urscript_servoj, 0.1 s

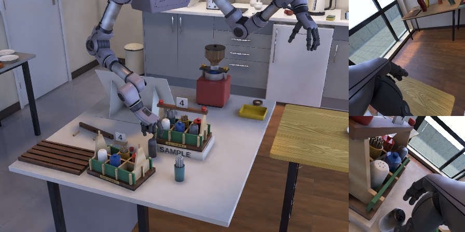R joints -34 13 106 33 -39 -35, 247 -286 112, 0 0 -100, 90 43 0, 52, tips 15 13 125, 24 80 125, 5 80 126, -11 40 66, -27 38 59. L joints 31 21 103 34 -100 5, 573 328 477, -9 -16 -98, -98 16 7, 96, tips 15 12 123, 26 -105 124, 5 -106 125, -16 -106 122, -40 -102 103. Torso joints 678. Base. Camera 1451 -1248 966, -66 60 -44, 68 74 -1
servoj([-0.5871, 0.2224, 1.8418, 0.5711, -0.6740, -0.6130]) # right
rq_move(116) # right
set_thumb([0.015, 0.013, 0.125]) # right
set_index([0.024, 0.080, 0.125]) # right
set_middle([0.005, 0.080, 0.126]) # right
set_ring([-0.011, 0.040, 0.066]) # right
set_little([-0.027, 0.038, 0.059]) # right
servoj([0.5417, 0.3580, 1.7998, 0.5922, -1.7418, 0.0866]) # left
rq_move(0) # left
set_thumb([0.015, 0.012, 0.123]) # left
set_index([0.026, -0.105, 0.124]) # left
set_middle([0.005, -0.106, 0.125]) # left
set_ring([-0.016, -0.106, 0.122]) # left
set_little([-0.040, -0.102, 0.103]) # left
set_torso([0.678])
set_base([0.000, 0.000, 0.0000])

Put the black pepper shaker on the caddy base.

servoj([-0.5600, 0.2106, 1.7726, 0.6008, -0.6436, -0.6631]) # right
rq_move(117) # right
set_index([0.023, 0.080, 0.125]) # right
set_middle([0.005, 0.081, 0.126]) # right
set_ring([-0.011, 0.040, 0.065]) # right
set_little([-0.027, 0.038, 0.058]) # right
set_base([0.000, 0.000, -0.0001])
